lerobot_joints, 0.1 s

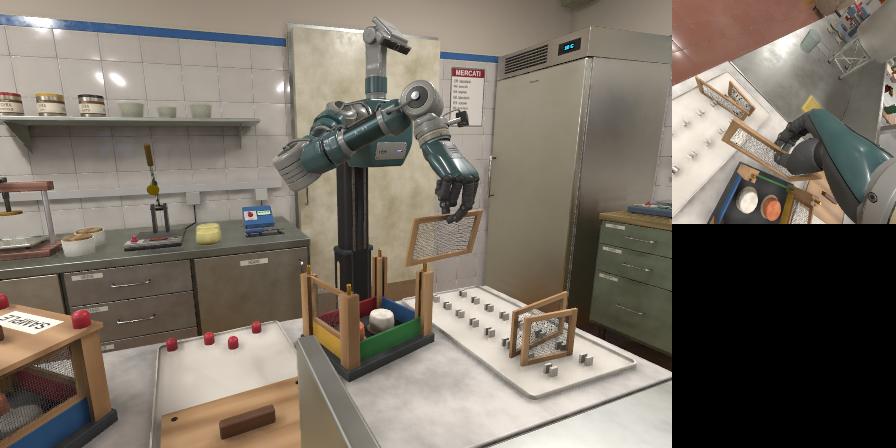R joints 53 49 -38 96 54 -91 31, 586 -260 288, -20 3 -98, 98 -3 -20, 2, tips 15 38 125, 24 56 125, 7 55 126, -10 41 60, -21 40 55. Torso joints 891. Base. Camera 1026 -809 406, -82 53 -19, 55 84 -2
{"j1.pos": 53.0, "j2.pos": 48.8, "j3.pos": -37.9, "j4.pos": 96.3, "j5.pos": 54.0, "j6.pos": -91.1, "j7.pos": 31.4, "grip.pos": 3, "thumb_x.pos": 14.9, "thumb_y.pos": 38.3, "thumb_z.pos": 124.9, "index_x.pos": 23.7, "index_y.pos": 56.1, "index_z.pos": 125.5, "middle_x.pos": 6.5, "middle_y.pos": 55.4, "middle_z.pos": 125.6, "ring_x.pos": -9.5, "ring_y.pos": 41.4, "ring_z.pos": 60.4, "little_x.pos": -21.3, "little_y.pos": 40.0, "little_z.pos": 55.3, "t1.pos": 890.8, "forward.pos": 0.0, "left.pos": 0.0, "turn_left.pos": 0.0}

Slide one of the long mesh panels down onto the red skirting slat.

{"j1.pos": 51.2, "j2.pos": 55.0, "j3.pos": -35.1, "j4.pos": 98.6, "j5.pos": 62.9, "j6.pos": -95.1, "j7.pos": 25.3, "grip.pos": 0, "thumb_x.pos": 15.1, "thumb_y.pos": 43.5, "thumb_z.pos": 123.5, "index_x.pos": 22.8, "index_y.pos": 54.0, "index_z.pos": 124.1, "middle_x.pos": 6.3, "middle_y.pos": 53.3, "middle_z.pos": 124.1, "ring_x.pos": -9.6, "ring_y.pos": 41.5, "ring_z.pos": 60.2, "little_x.pos": -21.0, "little_y.pos": 40.0, "little_z.pos": 55.3, "t1.pos": 890.8, "forward.pos": -0.1, "left.pos": 0.0, "turn_left.pos": 0.0}
